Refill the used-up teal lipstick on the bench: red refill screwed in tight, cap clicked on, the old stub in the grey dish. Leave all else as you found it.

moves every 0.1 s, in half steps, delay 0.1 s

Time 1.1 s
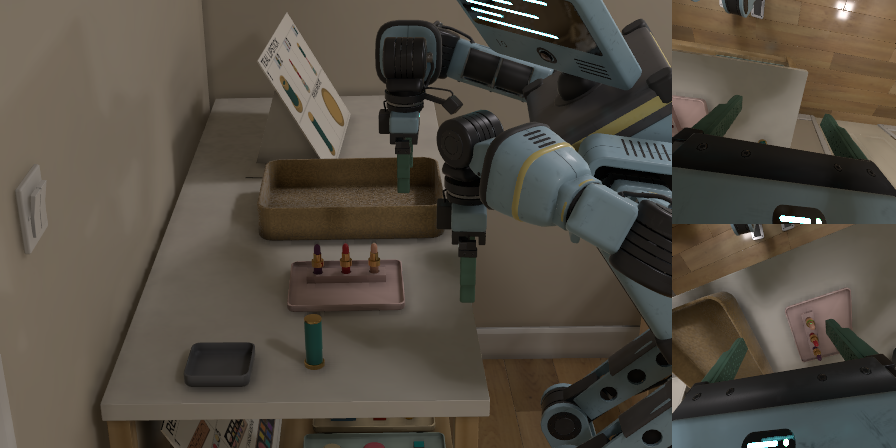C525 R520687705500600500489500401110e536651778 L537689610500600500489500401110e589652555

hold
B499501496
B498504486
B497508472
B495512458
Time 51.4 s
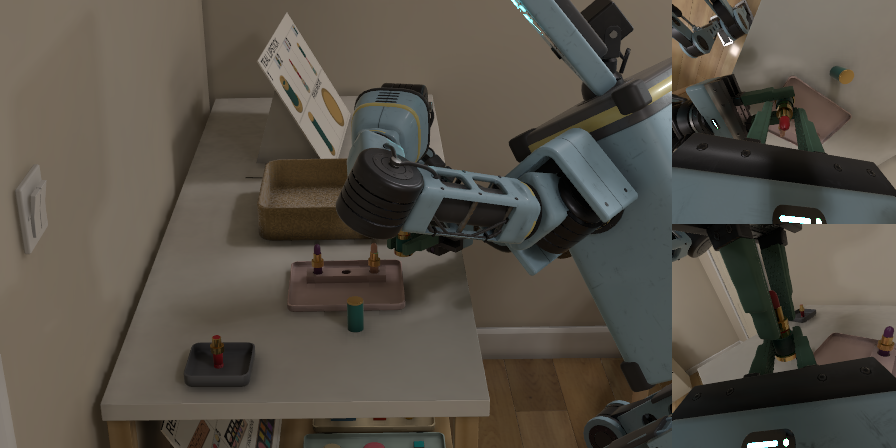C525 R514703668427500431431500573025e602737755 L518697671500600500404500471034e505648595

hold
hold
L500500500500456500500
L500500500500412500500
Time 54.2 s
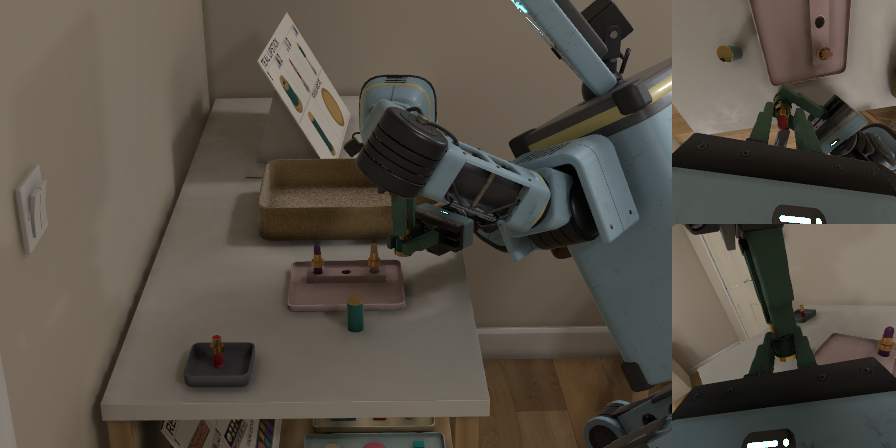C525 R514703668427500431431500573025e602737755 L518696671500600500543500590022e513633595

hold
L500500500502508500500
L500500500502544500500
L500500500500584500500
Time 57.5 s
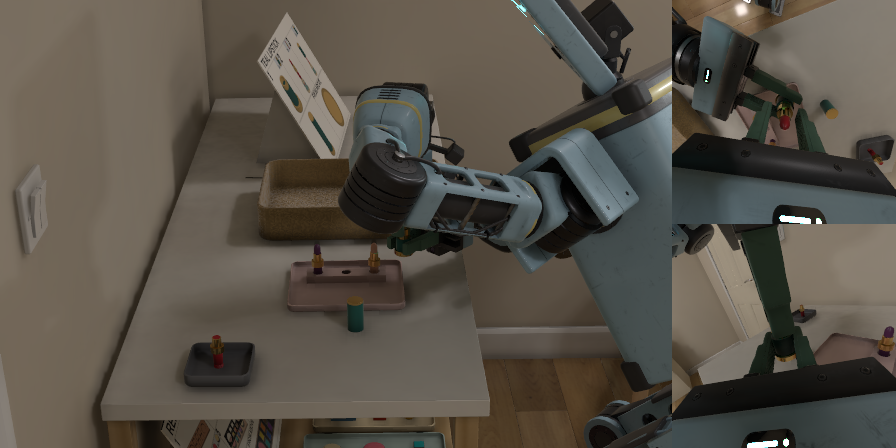C525 R514703668427500431431500573025e602737755 L518696671500600500456500410034e506646595

L500500500498394500500
L500500500500394500500e504492498
L500500500500396500500
L500500500500396500500
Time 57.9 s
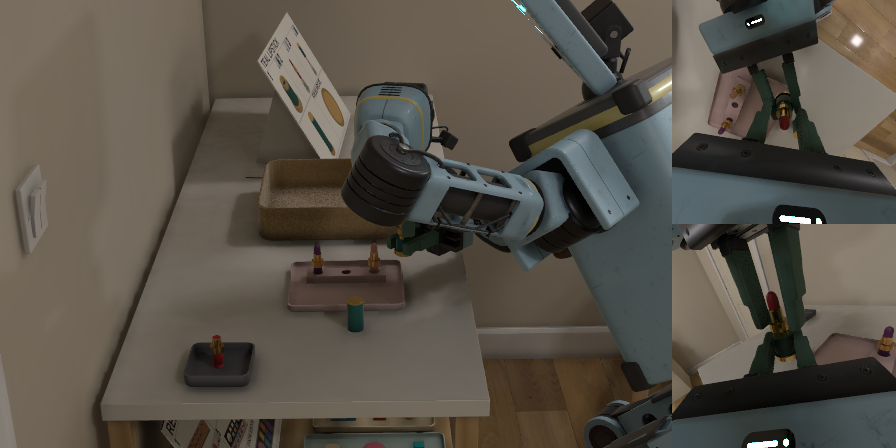C525 R514703668427500431431500573025e602737755 L518696671500600500534500406034e507643595

L500500500500394500500e506490501
L500500500500394500500
L500500500500396500500
L500498500500396502500e506488501
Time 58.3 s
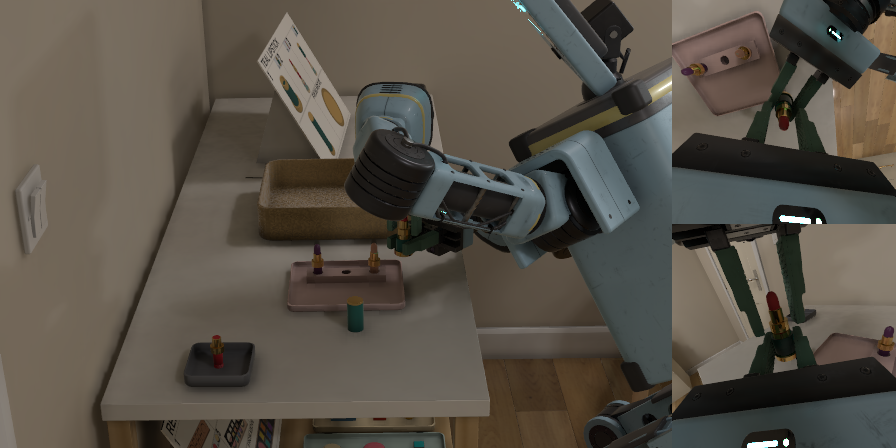C525 R514703668427500431431500573025e602737755 L518696671500600500591500459034e509641594

L500500500500394502500
L500500500500394500500
L500500500500394500500
L500500500500394500500e508486501
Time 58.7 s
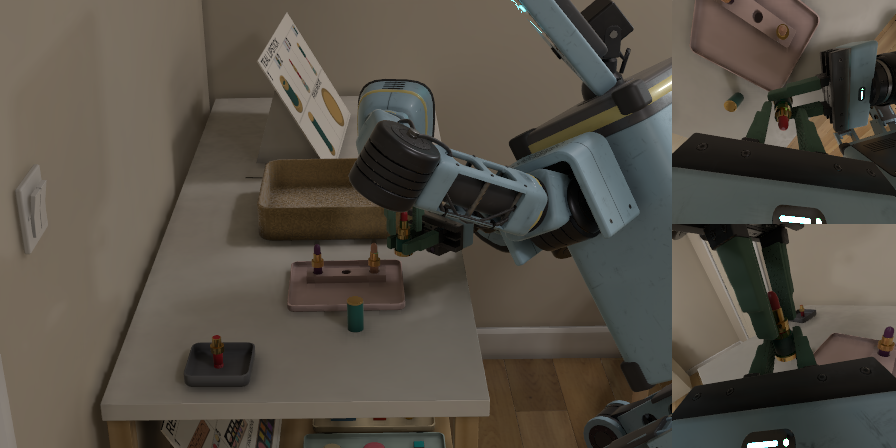C525 R514703668427500431431500573025e602737755 L518696671500600500596500527034e510638594

L500500500500396500500
L500500500498402500500
L500498500500440500500
L500500500500480500500
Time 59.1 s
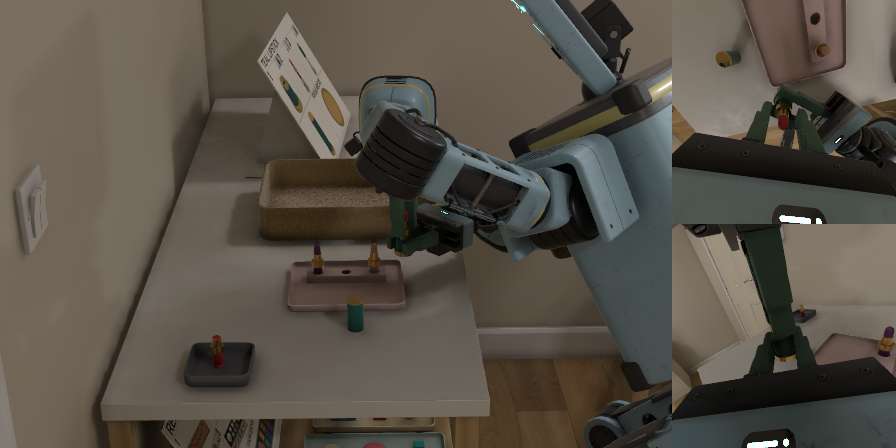C525 R514703668427500431431500573025e602737755 L518696671500600500545500589034e512634595

hold
L500500500500500500466
hold
hold
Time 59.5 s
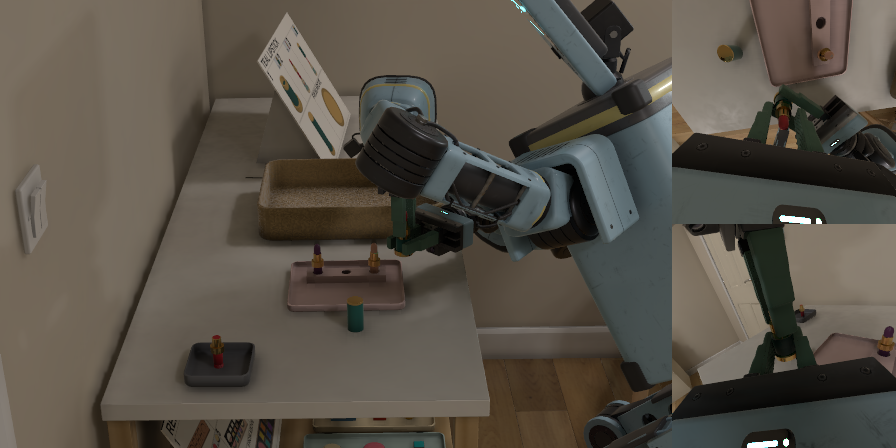C525 R514703668427500431431500573025e602737755 L518696671500600500541500591024e513633594

hold
L500500502500508500500
L500500502500544500500
L500500500500584500500e488520499
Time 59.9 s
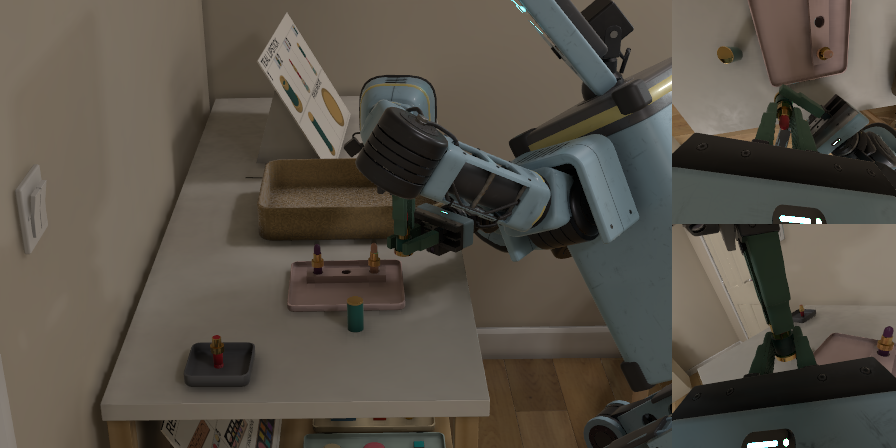C525 R514703668427500431431500573025e603737755 L518696671500600500547500588020e513633595

L500500500502602500500
L500502500502606500500
L500500502500604500500
L500500502500604500500
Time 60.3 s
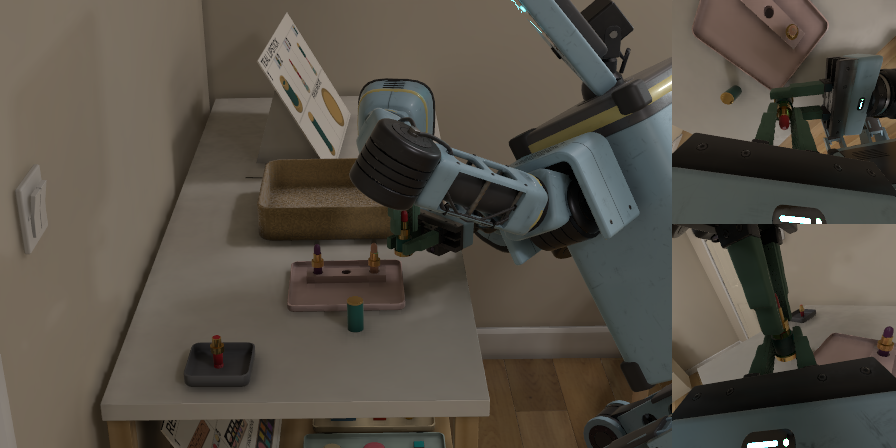C525 R514703668427500431431500573025e602737755 L518696670500600500595500531020e511637594

L500500502502606498500e490520499
L500500500502606498500
L500500500502604500500
L502500502500604500500e492514501
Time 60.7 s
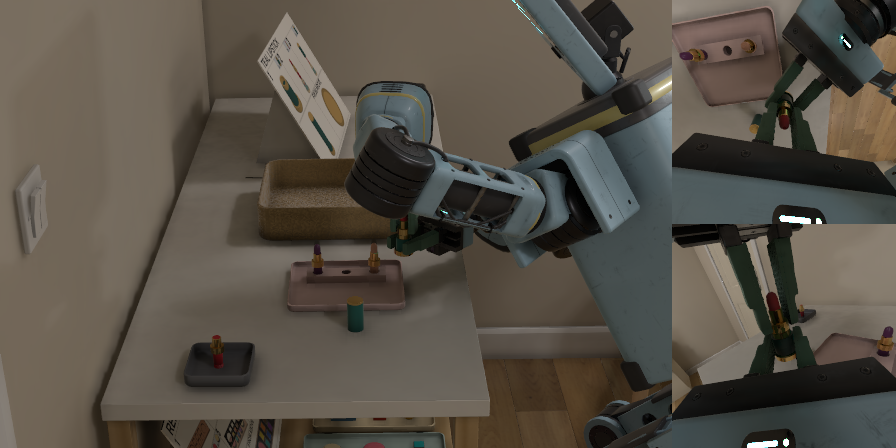C525 R514703668427500431431500573025e603737755 L518696670500600500589500454020e509640594

L502500502500606500500
L500502502502606498500
L500500500502604498500
L500500500502606500500e494516499
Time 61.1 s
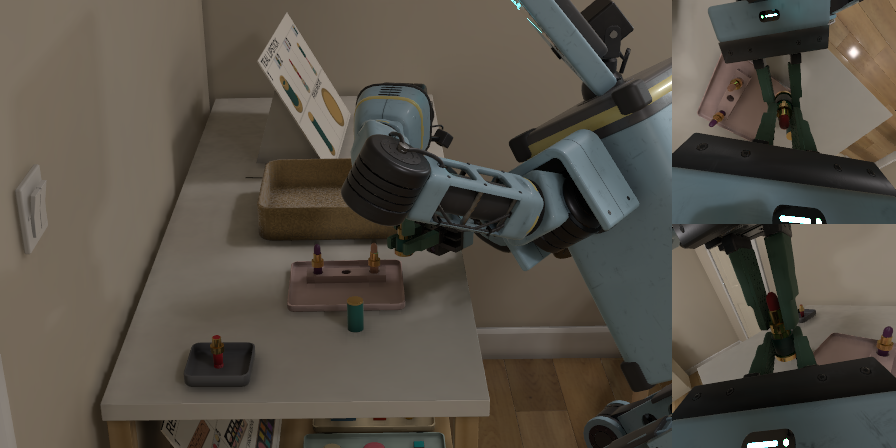C525 R514703668427500431431500573025e602737756 L518697671500600500529500404020e507643595

L502500502502606500500
L502500502502604498500
L500500502502604498500
L500500502502606498500e494514501
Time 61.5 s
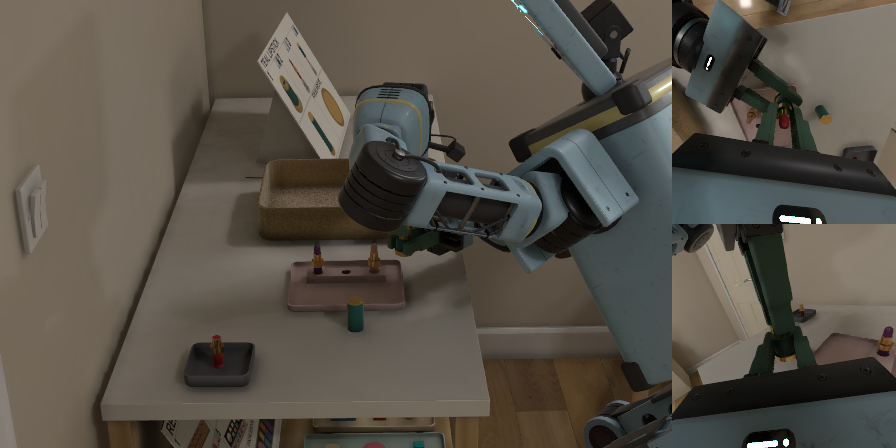C525 R514703668427500431431500573025e602737756 L518696671500600500452500412020e506645595

L500500502502604498500
L502500500502598498500
L502500500502562500500
hold
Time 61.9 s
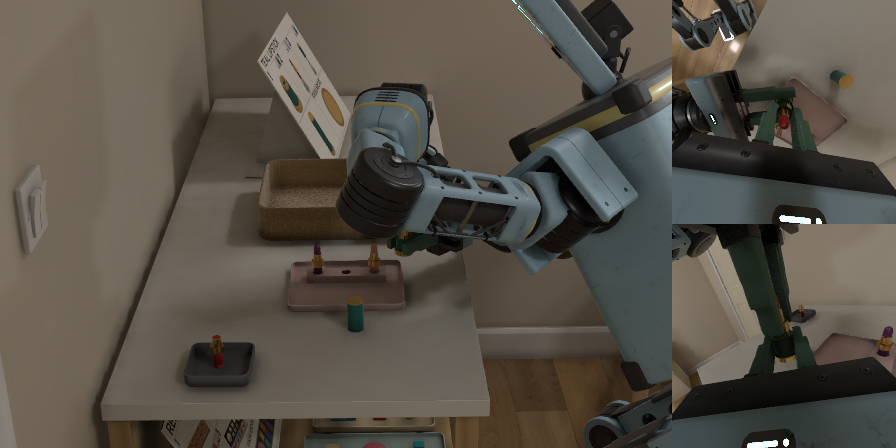C525 R514703668427500432432500573025e603737755 L518696671500600500408500461020e505648595

hold
hold
L500500500500502500526
hold
hold
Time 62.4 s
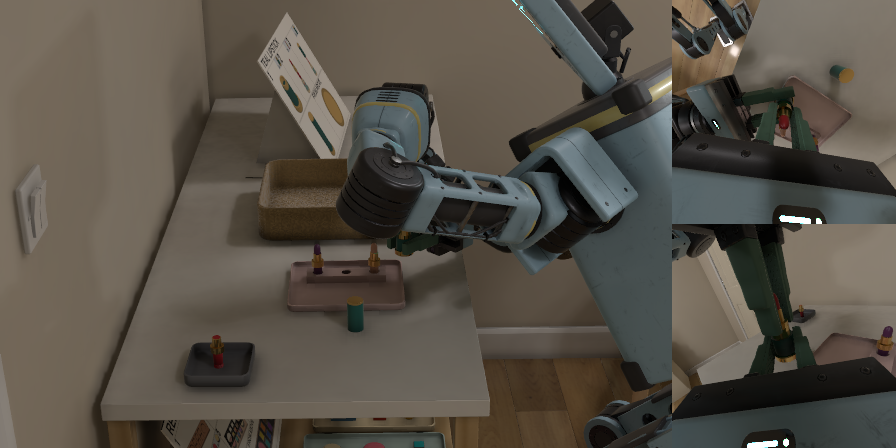C525 R514703668427500432432500573024e603737755 L518696671500600500405500470024e505648595

hold
hold
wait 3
L500488500
L500468500
